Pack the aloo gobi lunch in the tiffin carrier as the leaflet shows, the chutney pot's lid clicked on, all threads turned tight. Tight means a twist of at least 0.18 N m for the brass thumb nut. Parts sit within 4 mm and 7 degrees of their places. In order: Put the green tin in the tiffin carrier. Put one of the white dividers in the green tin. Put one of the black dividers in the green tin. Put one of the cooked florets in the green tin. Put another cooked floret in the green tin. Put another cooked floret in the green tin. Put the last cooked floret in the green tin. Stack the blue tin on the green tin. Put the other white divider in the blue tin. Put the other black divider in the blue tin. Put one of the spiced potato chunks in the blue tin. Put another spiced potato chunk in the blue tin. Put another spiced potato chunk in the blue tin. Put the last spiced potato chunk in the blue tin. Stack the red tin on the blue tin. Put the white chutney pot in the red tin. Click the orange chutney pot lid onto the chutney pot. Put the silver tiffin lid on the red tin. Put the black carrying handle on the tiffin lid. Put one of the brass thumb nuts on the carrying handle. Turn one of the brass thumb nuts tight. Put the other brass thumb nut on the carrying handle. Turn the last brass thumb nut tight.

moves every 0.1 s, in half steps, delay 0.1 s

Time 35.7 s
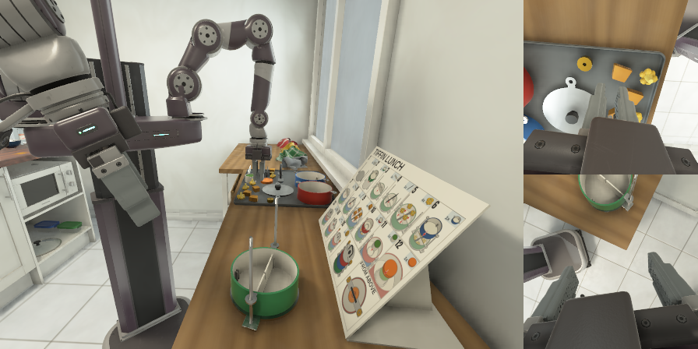C518 R457536324530593520554501416094e402440353 L496574469500600499401500515016e494446467

L503504607503496501500
L503504607
L501506605502498499500
L501506608500496500500
L502502610500496500500
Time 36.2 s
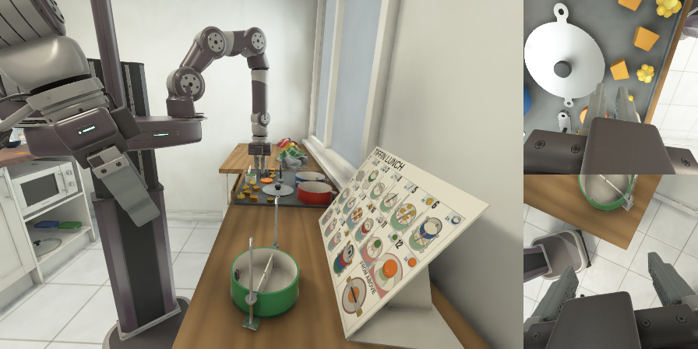C518 R457536324530593520554501416094e402440353 L496576498500600500401500512016e488449489

L501502613502496499500
L500504611502496499500
L499504609503496501500
L500504611503496501500
L500506611
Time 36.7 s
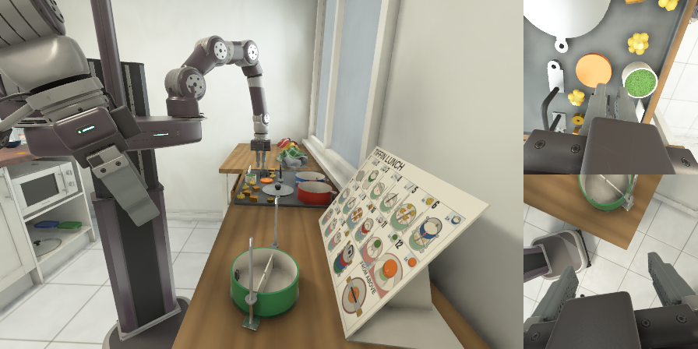C518 R457536325530593520554501416094e402440353 L497578528500600499400500508016e481455506

L502506610502496499500
L501504605
L500502597503496501500
L499502573
L499502549
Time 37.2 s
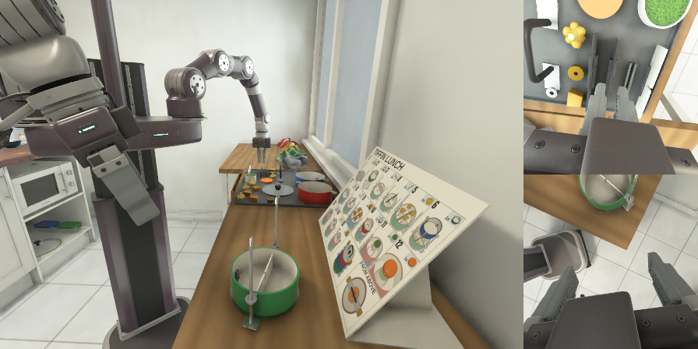C518 R457536325530593520554501416094e402440353 L498580555500600499400500505016e476466517

L500500524
hold
hold
hold
Le489516483
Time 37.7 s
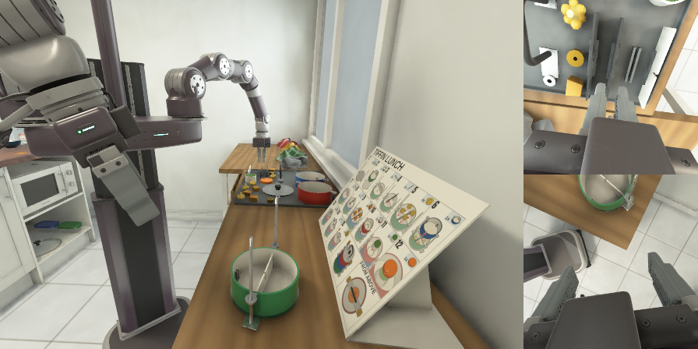C518 R457536325530593520554501416094e402440353 L498580559500600500400500505016e475470520

Le489516483
Le489516483
L499496498
hold
L499498498
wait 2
R503500515500496500500 L497512499
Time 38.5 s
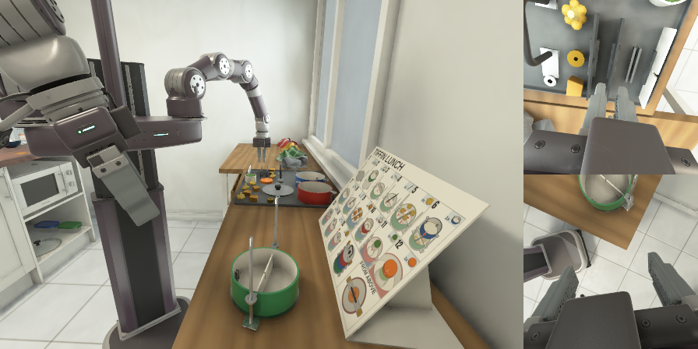C518 R457536325530593520554501416094e402440353 L498580559500600500400500505016e475470520

R510500539500492500500 L498534501
R513498559500488500500 L498546501
R517498568500486500500 L498544501
R514500560500486500500 L497534499
R510500539500490500500 L499522498
